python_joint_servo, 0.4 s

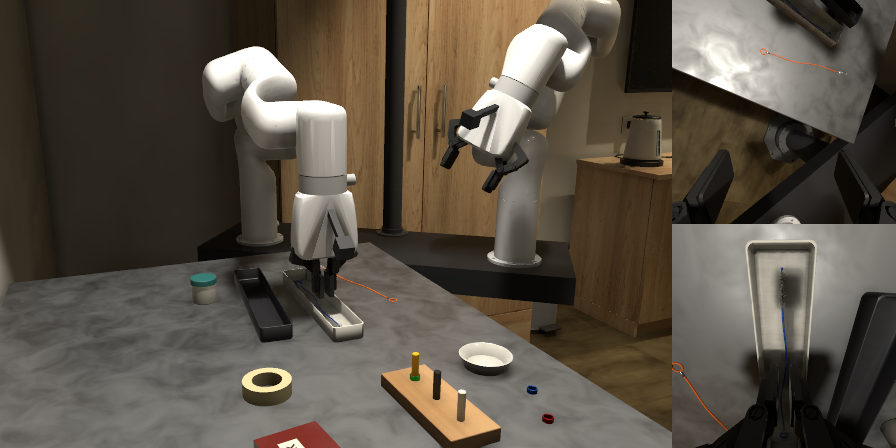R joints 18 52 24 61 -20 70 5, 637 30 59, 0 0 -100, 59 -81 0, 10. L joints 29 -36 -24 147 14 54 -26, 407 235 206, 16 -45 -88, -47 -82 34, 89. Camera 1543 313 399, -93 -27 -25, -28 96 0
right.servo_j([0.320, 0.904, 0.426, 1.072, -0.350, 1.229, 0.083])
right.gripper.move(0.010)
left.servo_j([0.508, -0.626, -0.424, 2.558, 0.246, 0.945, -0.449])
left.gripper.move(0.089)

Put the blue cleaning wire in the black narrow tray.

right.servo_j([0.321, 0.918, 0.422, 1.079, -0.353, 1.209, 0.085])
